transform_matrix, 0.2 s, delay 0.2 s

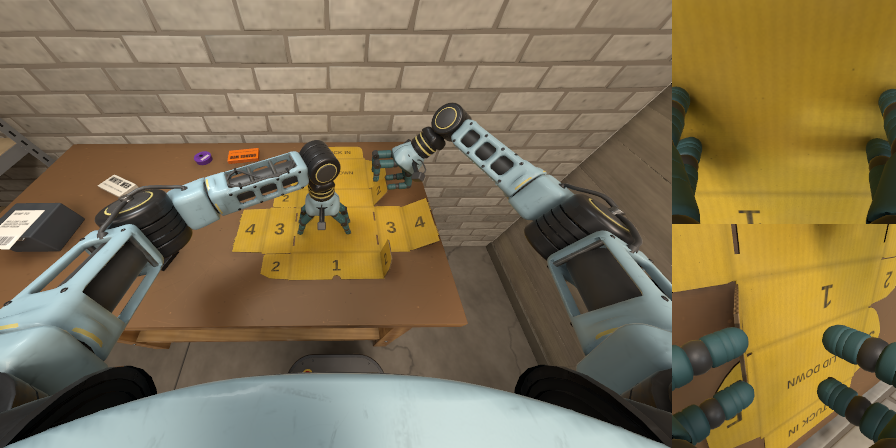R 588 -124 947, -1 61 -79, -1 79 61, 38, tips 19 -26 110, 19 28 112, -19 28 112, -19 -26 110. L 478 31 885, 0 0 -100, -1 100 0, 112, tips 18 66 131, 19 -66 131, -19 -66 131, -19 66 131. Base. Head 0 55. Camera 122 -1 1403, 57 0 -82, 0 -100 0
right matrix: -1.000 -0.014 -0.006 0.588 -0.015 0.792 0.610 -0.124 -0.004 0.610 -0.792 0.947; gripper: 0.038; thumb: 0.019 -0.026 0.110; index: 0.019 0.028 0.112; middle: -0.019 0.028 0.112; ring: -0.019 -0.026 0.110
left matrix: -1.000 -0.009 0.003 0.478 -0.009 1.000 0.000 0.031 -0.003 0.000 -1.000 0.885; gripper: 0.112; thumb: 0.018 0.066 0.131; index: 0.019 -0.066 0.131; middle: -0.019 -0.066 0.131; ring: -0.019 0.066 0.131
base: 0.000 0.000 0.000
head: -0.002 0.963

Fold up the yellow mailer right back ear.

right matrix: -1.000 -0.011 -0.007 0.587 -0.013 0.786 0.618 -0.074 -0.001 0.618 -0.786 0.945; gripper: 0.042; thumb: 0.019 -0.029 0.113; index: 0.019 0.029 0.112; middle: -0.019 0.029 0.112; ring: -0.019 -0.031 0.114
left matrix: -1.000 -0.001 0.001 0.479 -0.001 1.000 0.001 0.031 -0.001 0.001 -1.000 0.878; gripper: 0.101; thumb: 0.018 0.062 0.132; index: 0.019 -0.064 0.132; ring: -0.019 0.061 0.133
head: -0.005 0.962
